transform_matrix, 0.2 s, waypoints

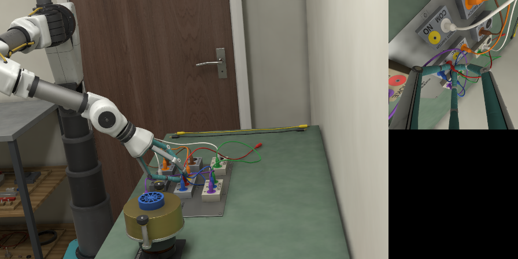R 418 -526 58, 62 20 -76, 75 14 65, 12, tips 0 -15 199, 10 5 198, -8 9 199. Base. Camera 516 -1955 664, -3 95 -31, 99 0 -11
matrix: -0.233 0.745 0.624 0.418 0.970 0.137 0.199 -0.526 0.063 0.652 -0.755 0.058; gripper: 0.012; thumb: 0.000 -0.015 0.199; index: 0.010 0.005 0.198; middle: -0.008 0.009 0.199
base: 0.000 0.000 0.000

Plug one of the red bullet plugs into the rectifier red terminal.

matrix: -0.350 0.723 0.595 0.417 0.934 0.226 0.275 -0.529 0.065 0.653 -0.755 0.054; gripper: 0.000; index: 0.001 0.002 0.195; middle: 0.000 0.004 0.196
